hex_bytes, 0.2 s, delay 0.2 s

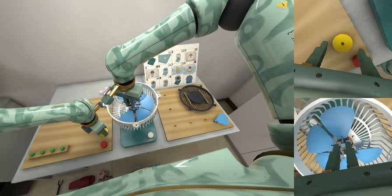R -74 365 244, 0 100 0, -95 0 30, 14. L -246 523 184, 0 100 0, 82 0 -57, 66. Base. Camera 1366, 0 79 61, 100 0 0

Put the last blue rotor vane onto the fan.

79459F7A67F87FC588C3C800800800800800800661800800800
